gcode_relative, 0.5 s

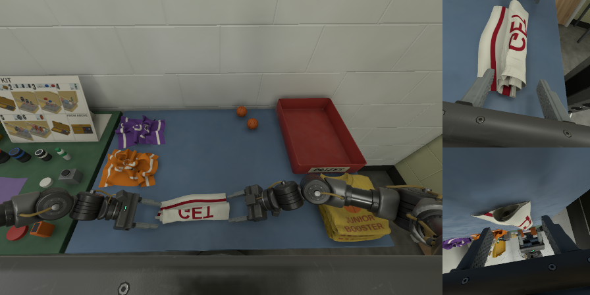R 326 -39 845, -2 83 -56, -100 -2 0, 74. L 303 232 846, 2 -83 -56, -100 -3 0, 66. Base. Head 0 54. Camera 123 0 1509, 58 0 -81, 0 -100 0

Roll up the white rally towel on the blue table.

T1 G91 G1 X0.3 Y15.6 Z-19.3
T2 G91 G1 X1.8 Y-16.4 Z-19.7
